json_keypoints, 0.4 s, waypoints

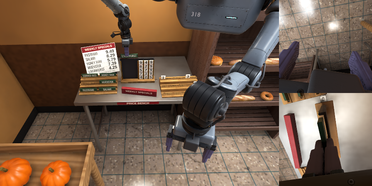R -133 -499 249, 0 -1 -100, -94 -35 0, 7. L 568 -3 392, 0 0 -100, 0 -100 0, 94. Base. Camera 852 -40 857, -69 -26 -68, -34 94 -2
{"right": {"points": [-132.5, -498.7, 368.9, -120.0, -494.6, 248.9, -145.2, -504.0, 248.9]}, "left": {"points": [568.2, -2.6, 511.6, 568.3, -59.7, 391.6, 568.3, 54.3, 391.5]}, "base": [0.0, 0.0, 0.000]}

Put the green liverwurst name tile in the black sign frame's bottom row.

{"right": {"points": [-132.2, -498.8, 362.8, -123.0, -495.8, 242.8, -141.8, -502.7, 242.8]}, "left": {"points": [568.2, -2.7, 511.5, 568.3, -59.8, 391.6, 568.3, 54.2, 391.5]}, "base": [0.2, 0.1, 0.000]}
